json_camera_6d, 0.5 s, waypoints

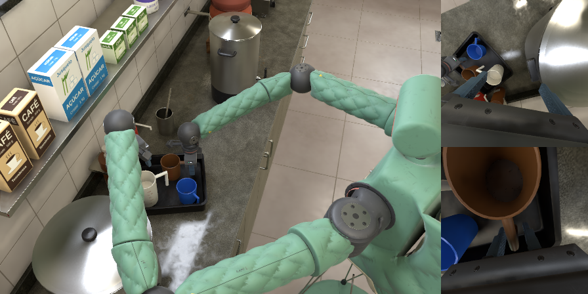R -118 90 1698, 1 68 74, -4 -74 68, 35. L -277 80 1275, 1 68 74, -74 50 -45, 110. Camera 2257, 0 -67 -74
{"right": {"position": [-0.118, 0.090, 1.698], "rotation": [-0.999, 0.031, -0.021, -0.037, -0.736, 0.676], "gripper": 0.035}, "left": {"position": [-0.277, 0.080, 1.275], "rotation": [0.670, 0.544, -0.505, -0.742, 0.498, -0.449], "gripper": 0.110}}

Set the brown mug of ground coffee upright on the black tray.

{"right": {"position": [-0.119, 0.082, 1.690], "rotation": [-0.999, 0.033, -0.018, -0.037, -0.735, 0.677], "gripper": 0.044}, "left": {"position": [-0.277, 0.079, 1.275], "rotation": [0.670, 0.544, -0.504, -0.742, 0.497, -0.450], "gripper": 0.110}}
